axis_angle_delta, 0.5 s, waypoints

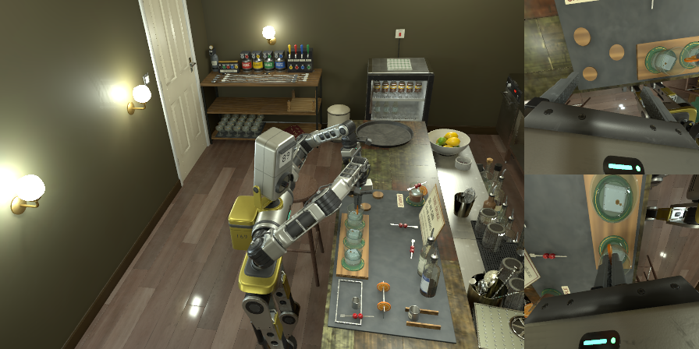R 383 158 151, 0 -1 -100, -98 -19 0, 4. L 366 368 204, 20 -8 -98, -36 -93 0, 110. Base. Camera 361 -1300 1249, -22 82 -54, 98 20 -8

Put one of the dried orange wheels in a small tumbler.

right position: 0.0 0.0 -2.6; gripper: 0.4
left position: 0.0 0.0 0.0; rotation: -0.17 -0.72 0.68 0.2
base: 0.0 0.0 0.0
